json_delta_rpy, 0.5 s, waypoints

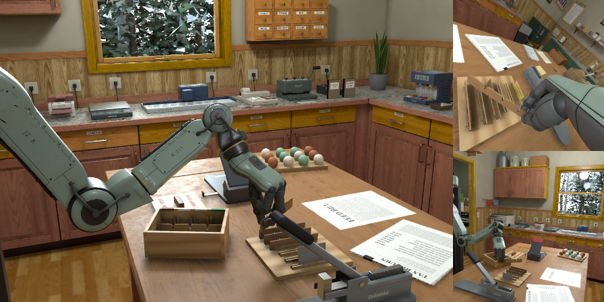R 504 405 123, -1 -1 -100, 99 -12 -1, 0, tips 19 47 149, 31 64 150, 8 64 150, -13 51 67. Base. Camera 865 -516 574, -43 86 -27, 90 44 -2

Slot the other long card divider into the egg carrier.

{"arm": {"position": {"x": -40.8, "y": 3.6, "z": 2.2}, "rotation": {"roll": 0.5, "pitch": -0.1, "yaw": 31.5}, "thumb": {"thumb_x": 1.2, "thumb_y": 12.0, "thumb_z": -3.8}, "index": {"index_x": -1.7, "index_y": -7.3, "index_z": -2.7}, "middle": {"middle_x": -0.9, "middle_y": -5.4, "middle_z": -1.8}, "ring": {"ring_x": 0.0, "ring_y": -0.4, "ring_z": 0.2}}, "base": {"forward": 0.2, "left": 0.0, "turn_left": 0.0}}
